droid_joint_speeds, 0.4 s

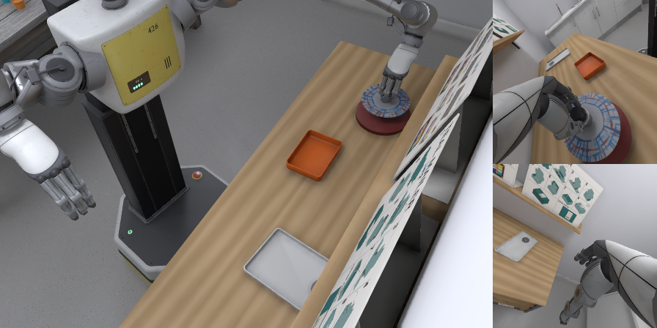R joints 59 117 -29 110 -71 76 -157, 444 -409 496, 0 0 -100, 100 0 0, 104, tips 9 -10 133, 25 112 135, 7 113 135, -11 113 131. L joints 41 77 -39 73 120 -81 -81, 579 544 123, -1 0 -100, -17 99 0, 25, tips 15 -31 134, 27 -74 135, 7 -72 134, -11 -68 131. Torso joints 731. Base. Camera 1070 -522 1187, -46 41 -78, 73 68 -7

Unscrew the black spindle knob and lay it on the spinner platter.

[0.01, -0.03, 0.01, -0.01, -0.02, 0.03, 0.01, 0.00, 0.000, 0.000, 0.000, 0.000, 0.000, 0.000, 0.000, 0.000, 0.000, 0.000, 0.000, 0.000, -0.33, 0.56, -0.31, 0.97, -0.56, 1.62, 2.16, 0.90, 0.000, 0.000, -0.003, 0.000, 0.003, -0.003, 0.000, 0.000, 0.000, 0.000, 0.000, 0.000, -0.001, 0.000, 0.000, 0.000]
